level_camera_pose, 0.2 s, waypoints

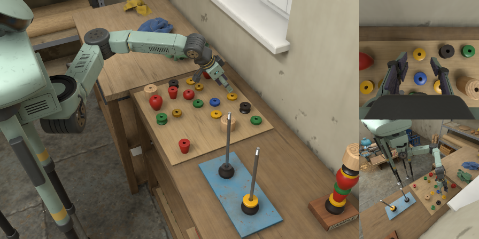R 133 862 1121, 48 86 19, 38 0 -93, 56. Base. Camera 953, -4 68 73, 100 6 0
R533715530548586519538500407056 B500500500

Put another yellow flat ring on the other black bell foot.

R535718531548585520539500408056
